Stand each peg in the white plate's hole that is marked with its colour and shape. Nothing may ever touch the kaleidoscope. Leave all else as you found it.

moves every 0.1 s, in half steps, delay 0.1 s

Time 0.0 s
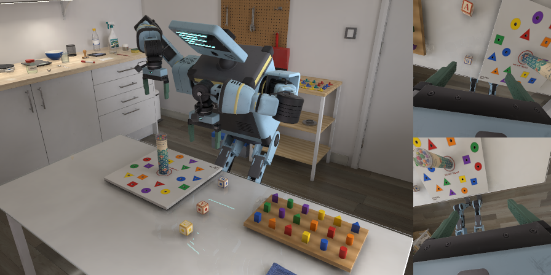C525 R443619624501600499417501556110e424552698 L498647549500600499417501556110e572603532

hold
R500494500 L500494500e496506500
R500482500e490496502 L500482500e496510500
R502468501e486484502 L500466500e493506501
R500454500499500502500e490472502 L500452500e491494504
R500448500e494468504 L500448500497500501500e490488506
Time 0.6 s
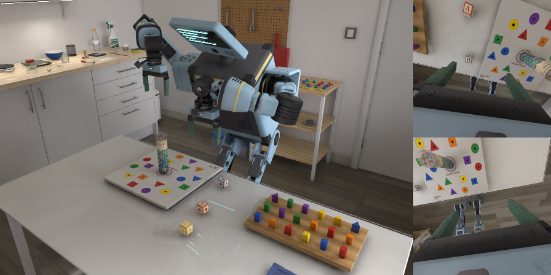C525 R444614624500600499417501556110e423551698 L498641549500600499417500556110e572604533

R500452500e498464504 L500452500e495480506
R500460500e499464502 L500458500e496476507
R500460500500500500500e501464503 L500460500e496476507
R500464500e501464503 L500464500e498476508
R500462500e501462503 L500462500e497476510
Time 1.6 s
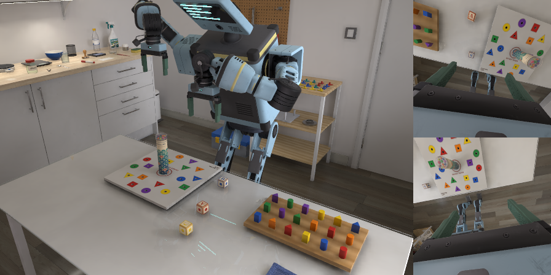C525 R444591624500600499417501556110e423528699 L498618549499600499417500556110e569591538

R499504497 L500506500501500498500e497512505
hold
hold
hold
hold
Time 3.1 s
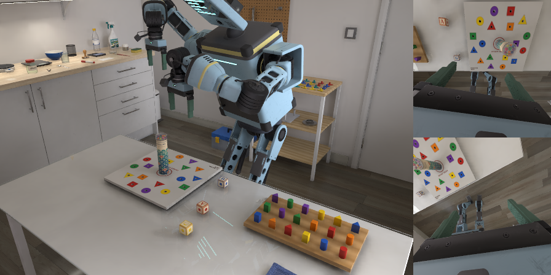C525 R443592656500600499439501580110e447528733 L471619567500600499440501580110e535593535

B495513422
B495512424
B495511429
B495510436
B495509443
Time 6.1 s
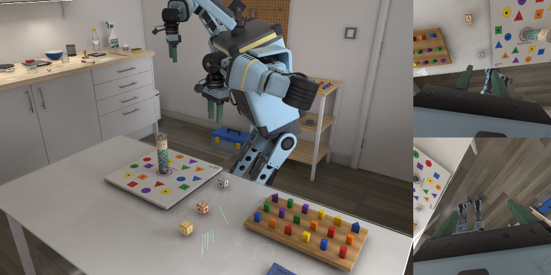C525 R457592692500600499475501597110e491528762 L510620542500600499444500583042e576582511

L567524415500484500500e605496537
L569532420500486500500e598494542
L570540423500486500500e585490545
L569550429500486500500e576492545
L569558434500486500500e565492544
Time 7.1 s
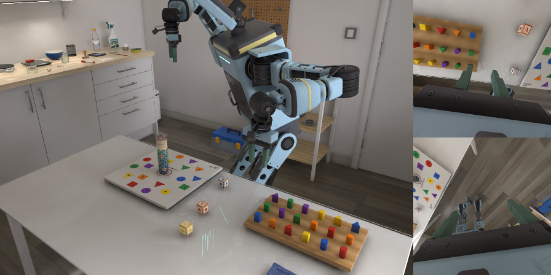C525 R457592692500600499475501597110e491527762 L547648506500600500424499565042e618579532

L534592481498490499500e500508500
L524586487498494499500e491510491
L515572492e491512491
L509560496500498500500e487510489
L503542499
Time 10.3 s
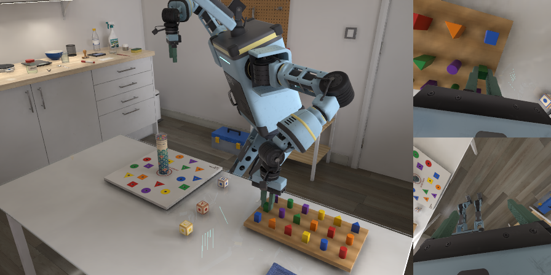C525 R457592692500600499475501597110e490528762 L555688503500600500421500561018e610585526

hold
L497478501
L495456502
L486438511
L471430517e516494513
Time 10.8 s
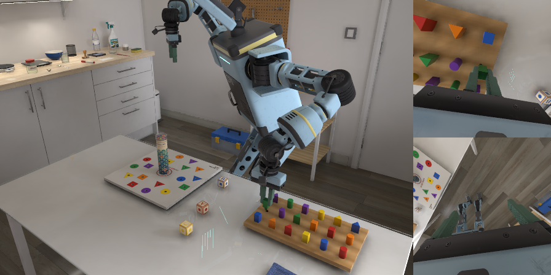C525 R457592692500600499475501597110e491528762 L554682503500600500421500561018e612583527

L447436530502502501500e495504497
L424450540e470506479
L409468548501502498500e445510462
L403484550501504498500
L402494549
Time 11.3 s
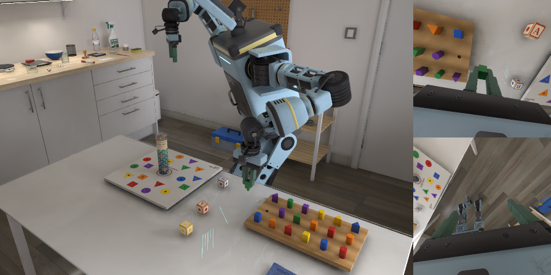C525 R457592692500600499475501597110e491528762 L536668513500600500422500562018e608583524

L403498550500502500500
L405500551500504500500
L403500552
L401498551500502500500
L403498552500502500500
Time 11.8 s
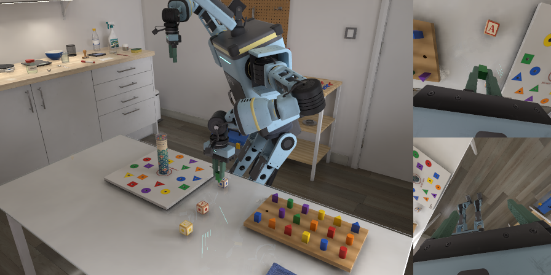C525 R457592692500600499475501597110e491528762 L509668526500600500423500564018e584586513

L403500550500504500500
L406500549e392508497
L412506546e397504505
L422512539499502502500e411504509
L440520530
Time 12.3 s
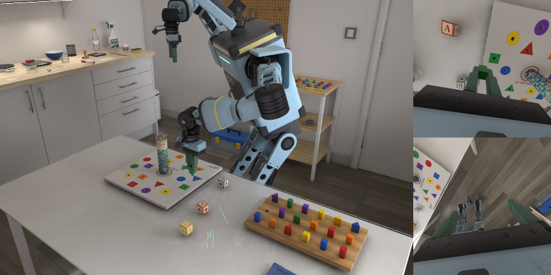C525 R457592692500600499475501597110e491528762 L484669539500600500425500566018e554589511

L458526521
L476526513
L494522504
L500512500
hold
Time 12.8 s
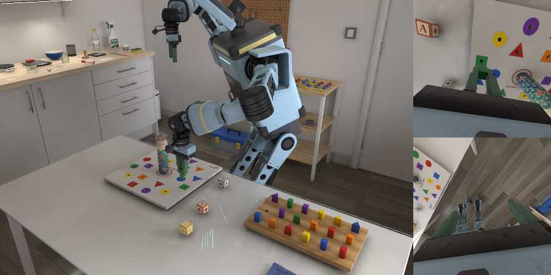C525 R457592692500600499475501597110e491528762 L476675543500600500425500566018e542592513

hold
hold
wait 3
L502522501
L503542499
L503546499
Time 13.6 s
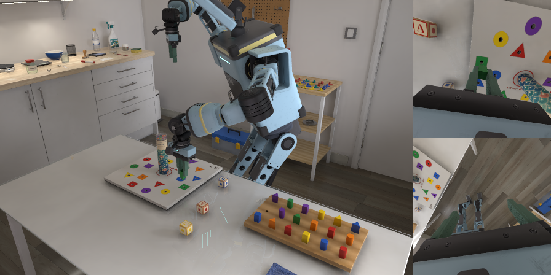C525 R457592692500600499475501597110e491528762 L477678543500600500425500566018e541592513

L501538498
L500530500
L500522500
L500518500
L499520497
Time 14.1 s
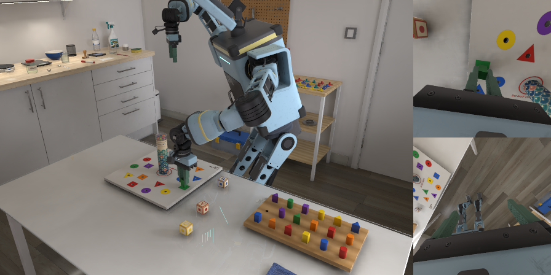C525 R457592692500600499475501597110e491528762 L477687543500600500425500567018e539596514

L498514499
hold
hold
hold
L499506497500500500524
hold
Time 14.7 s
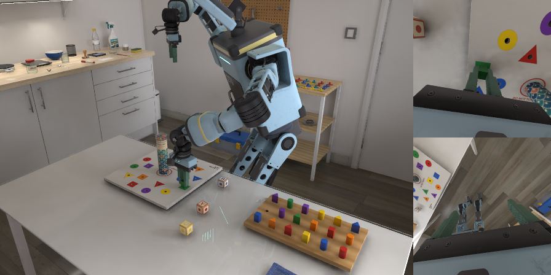C525 R457592692500600499475501597110e490528762 L477688543500600500425500567018e539597514

hold
hold
hold
hold
hold
L500480500
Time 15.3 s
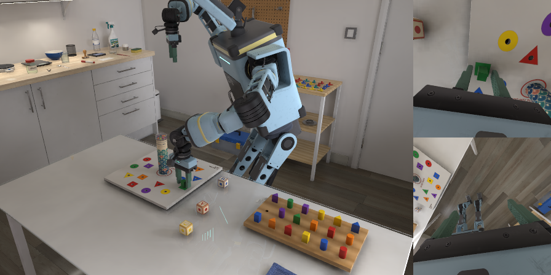C525 R457592692500600499475501597110e491528762 L477689543500600500425500567042e539597514

L502456501
L505434498e520470492
L513424493e530464488
L522414482
L536414473
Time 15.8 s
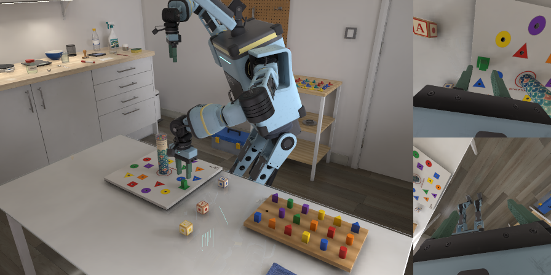C525 R457591692500600499475501597110e491528762 L478676542499600500425500566042e543592512

L546418461
L561434450500498500500
L572458442
L579480436501498498500
L581494431501496498500
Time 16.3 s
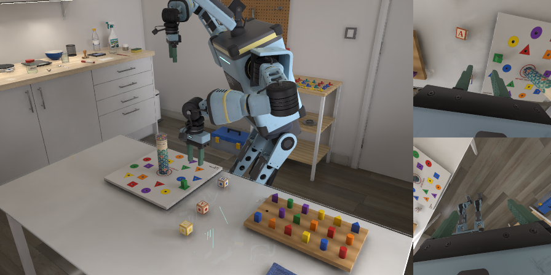C525 R457592692500600499475501597110e491528762 L492657531499600500425500566042e565587510

L581500431
L580502433500498500500
L582500434500496500500
L581500431e582504528
L581502431500498500500
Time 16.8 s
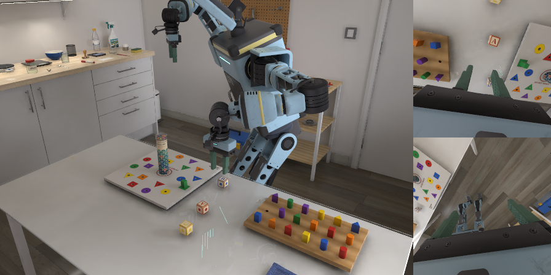C525 R457592692500600499475501597110e491528762 L514656513500600500423500563042e590586515

L581504431500498500500
L581508431500496500500
L573526438e540500522
L565548445498498499500e526506515
L548564457498498499500e512508508
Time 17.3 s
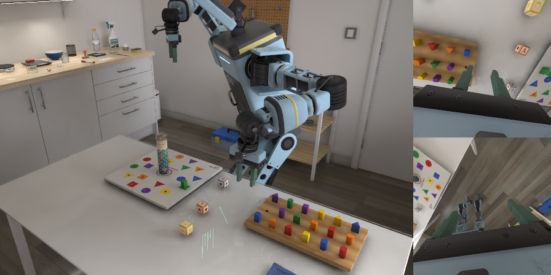C525 R457591692500600499475501597110e491527762 L538660493500600501421499561042e607586523

L535572470e496504498
L517564484e488500492
L506552492e485502490
L504540497
L503526499
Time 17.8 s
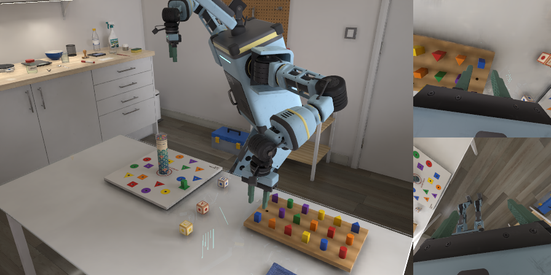C525 R457591692500600499475501597110e491527762 L544676488500600500421500561042e605587522

L500510500499498502500
hold
L500500500
hold
hold
hold
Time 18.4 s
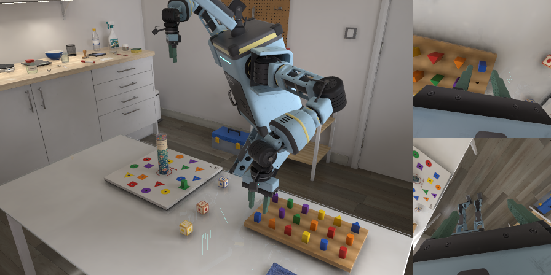C525 R457592692500600499475501597110e491527762 L545679488500600500420500560042e604588521

L501514503
L502528505500502500500
L500534504
L499532502
L500524500
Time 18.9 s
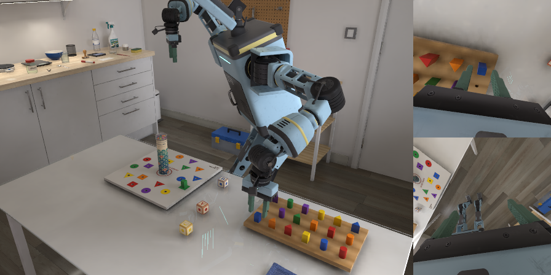C525 R457592692500600499475501597110e491527762 L545685488500600500421500561042e602588520

L500516500
L500508500
hold
hold
L501500498498500499460
L501500498498500499460
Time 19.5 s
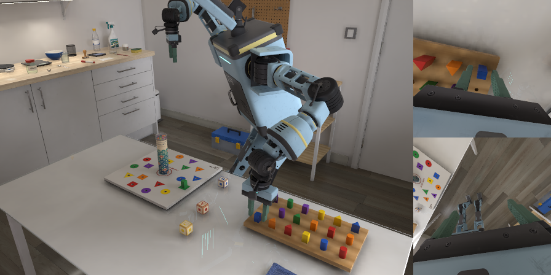C525 R457592692500600499475501597110e491527762 L545688489500600500421500561042e600588519

L500500500500500500460
L499500502500500500472
hold
L500500500
hold
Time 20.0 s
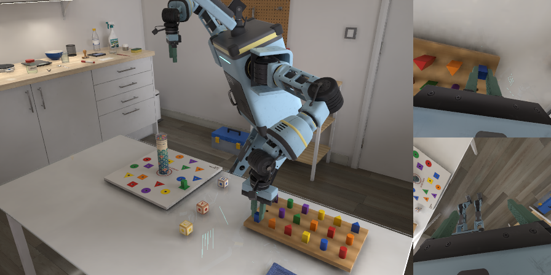C525 R457592692500600499475501597110e491527762 L545688488500600500421500561018e600588519

hold
L500478500
L498456504
L490438515502500501500e531502518
L479430530
L465436552
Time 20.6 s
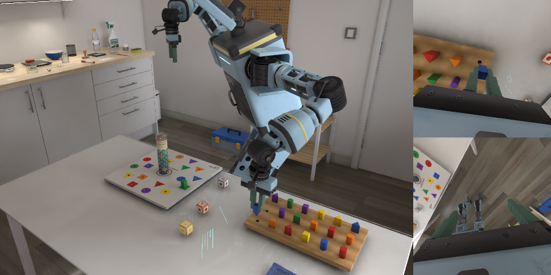C525 R457592692500600499475501597110e491528762 L543678490500600500421500561018e604587521

L450446573501502498500
L441468587
L441486591e470504483
L442496594e463506479
L441498596500502500500e450504475
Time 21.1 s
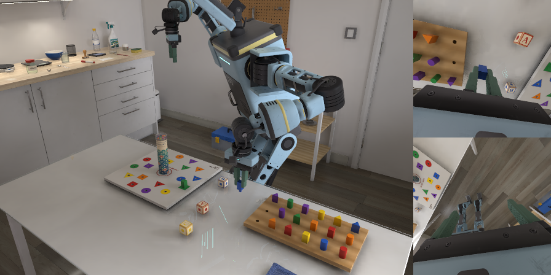C525 R457591692500600499475501597110e491528762 L529668511500600500421500562018e602587521

L445502598e437504473
L445500598
L444500595500502500500
L445500598
L445500598
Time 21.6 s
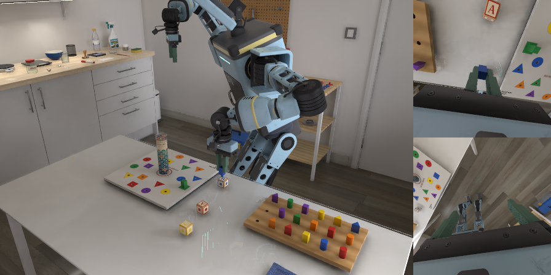C525 R457592692500600499475501597110e491528762 L514668537500600499422501563018e585587513

L445498596503502499500
L444500595e379504496
L443500597500502500500e370500505
L441498596
L442500594500502500500
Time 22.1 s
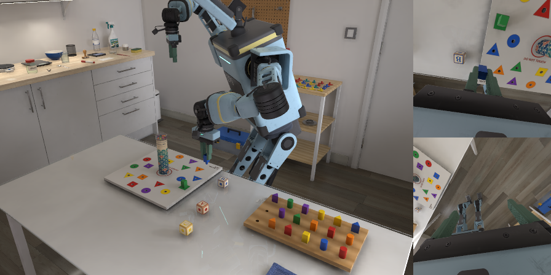C525 R457592692500600499475501597110e491528762 L498668563500600500423500564018e553588511

L442500594
L440498593500502500500e380506547
L437498591e386504557
L433498589e397506563
L429500588502502501500e405508569
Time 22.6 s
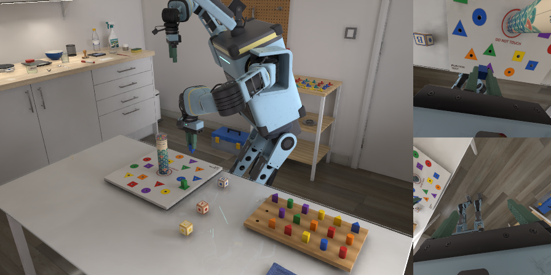C525 R457591692500600499475501597110e491528761 L482668588501600499424501565018e520591522

L428500582e415508572
L421498577e425506574
L416500570e434506574
L415506554501502503500e448508568
L420512536
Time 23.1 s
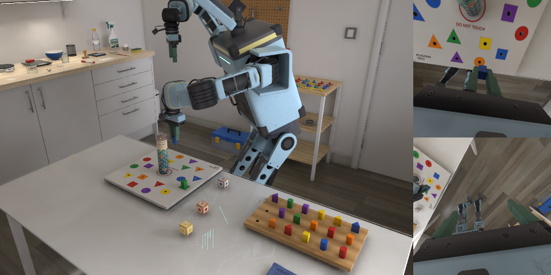C525 R457592692500600499475501597110e491528762 L461668609501600500425501566018e497592541

L432518515
L451528505
L472528497
L490524497500500500500
L499516497
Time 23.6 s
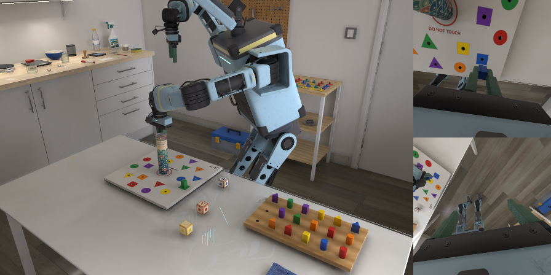C525 R457592692500600499475501597110e491528762 L447674612500600500425500566018e491597552

hold
hold
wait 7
L502500501
hold
hold
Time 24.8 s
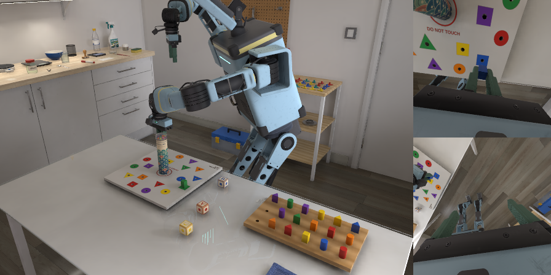C525 R457592692500600499475501597110e491528762 L447675612500600500425500566018e491598552

hold
L498520499
L498540499
L498546499
L497536501e498514508
L500528500e496508507
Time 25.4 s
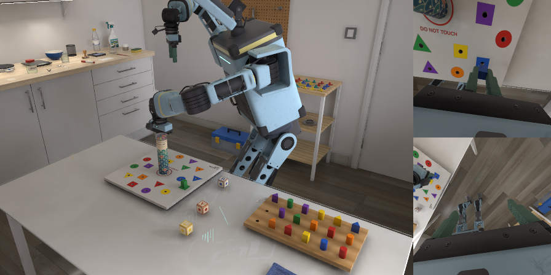C525 R457592692500600499475501597110e491528762 L447682612500600500425500566018e491602553

L500520500
L500518500
L500520500
hold
L500504500
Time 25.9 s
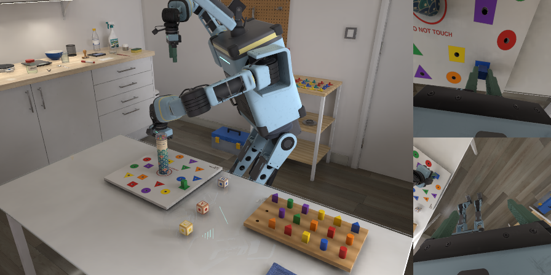C525 R457592692500600499475501597110e491528762 L447688612500600500425500566018e490604555

hold
hold
L500502500500500500524
hold
L500502500
hold
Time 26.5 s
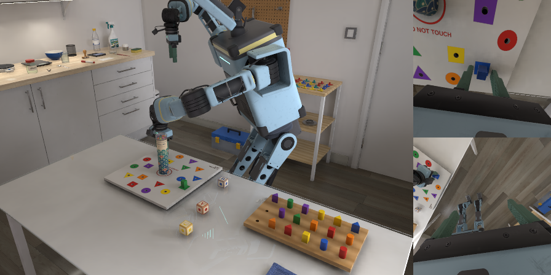C525 R457592692500600499475501597110e490528762 L447689612500600500425500566042e490605555

hold
hold
L500478500
L503454499
L508432497
L519420494e506452474
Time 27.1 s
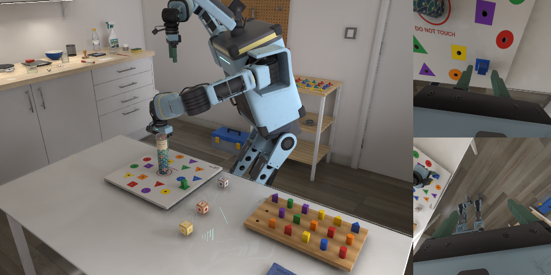C525 R457592692500600499475501597110e491528762 L447682612500600500425500566042e490602554

L535410488500502500500e514444462
L553410479500504500500e524446452
L572428467499506497500
L584446457499506497500
L592470450500508500500
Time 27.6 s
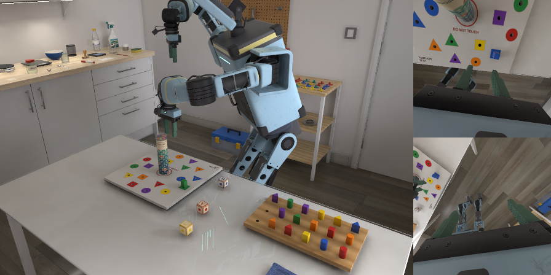C525 R457592692500600499475501597110e490528762 L461661606500600500427500569042e496589542

L595490444500508500500
L592500436501508498500e579492432
L589502430499508497500e587492434
L585502424499508497500e599496436
L580504419501508498500e613500440
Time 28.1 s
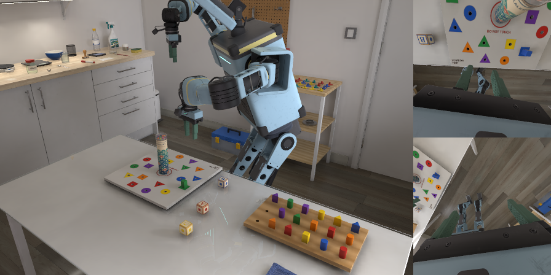C525 R457592692500600499475501597110e491527762 L485658590500600500433500574042e516586524

L573502416500510500500e625498446
L571502412500510500500e635500458
L566500408500510500500
L563502406499510497500
L558500406498508499500
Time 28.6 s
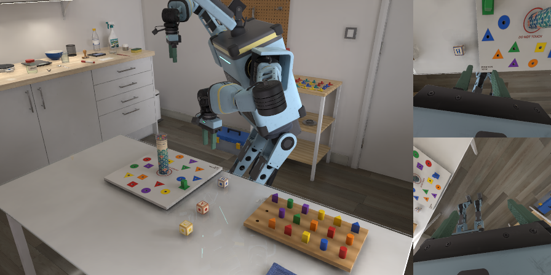C525 R457592692500600499475501597110e490528762 L505658566499600501440499580042e552586511

L556500405500508500500
L557500403500510500500
L559500404500510500500e628506530
L563500409500510500500e616508540
L566500412500508500500e605506546
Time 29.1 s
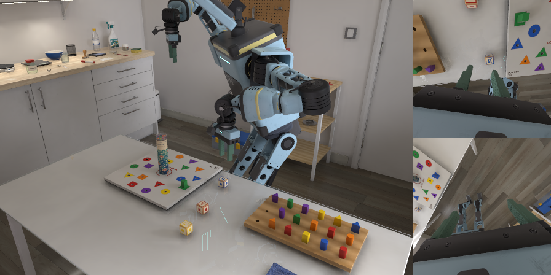C525 R457592692500600499475501597110e491528762 L521658541500600501446499584042e589587515

L575500417500508500500e599500552
L584502426500510500500e594500558
L591502438497510501500e590496565
L597504448497508501500e581494570
L600518461498506499500e572492570
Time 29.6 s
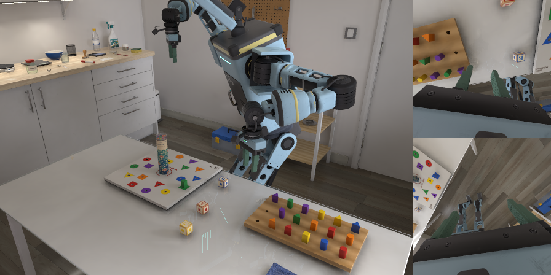C525 R457592692500600499475501597110e491528762 L543658521500600500454500589042e616588530

L594534473500506500500e556492562
L577554485500506500500e539498546
L555568492498506499500e521504526
L533568496e506512510
L517556497
